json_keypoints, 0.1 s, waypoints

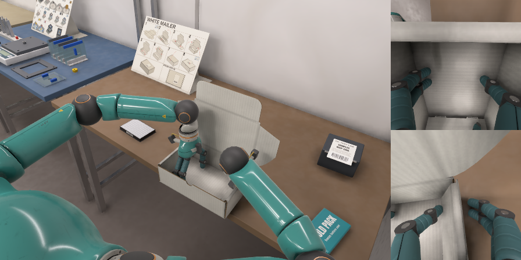R 560 -274 884, 53 0 -85, -17 -98 -10, 46, tips 0 -32 145, 12 30 146, -12 31 146. L 530 -105 870, -4 -12 -99, 99 -15 -2, 92, tips 0 55 146, 12 -54 147, -12 -54 146. Base. Camera -74 -439 1577, 70 38 -60, 48 -88 1
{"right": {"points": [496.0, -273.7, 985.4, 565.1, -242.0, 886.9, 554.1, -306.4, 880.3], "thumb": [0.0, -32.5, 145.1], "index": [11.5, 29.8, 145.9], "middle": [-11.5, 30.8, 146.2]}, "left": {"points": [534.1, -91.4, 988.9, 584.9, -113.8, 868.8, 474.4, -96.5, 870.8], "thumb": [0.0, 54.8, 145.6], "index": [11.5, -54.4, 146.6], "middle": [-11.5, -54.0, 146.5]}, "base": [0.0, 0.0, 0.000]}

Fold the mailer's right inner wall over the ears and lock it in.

{"right": {"points": [495.2, -273.8, 979.2, 564.3, -251.7, 879.8, 555.0, -305.3, 876.4], "thumb": [0.0, -25.2, 144.1], "index": [11.5, 24.4, 145.9], "middle": [-11.5, 25.4, 146.3]}, "left": {"points": [534.8, -91.1, 980.2, 576.9, -112.2, 859.5, 480.6, -96.5, 862.7], "thumb": [0.0, 49.8, 146.6], "index": [11.5, -50.3, 147.5], "middle": [-11.5, -54.6, 147.2]}, "base": [-0.1, -0.1, 0.000]}
